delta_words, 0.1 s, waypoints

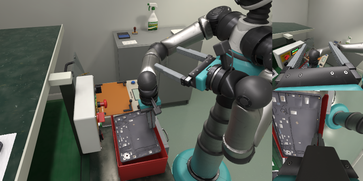R 65 603 558, 12 99 1, 97 -12 20, 3. L 96 257 488, -62 7 78, 74 -27 62, 80. Camera 745, 0 60 80, 100 0 0

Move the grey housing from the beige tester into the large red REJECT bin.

R left 6 down 22 near 4 tipaway 0 close 3 L right 0
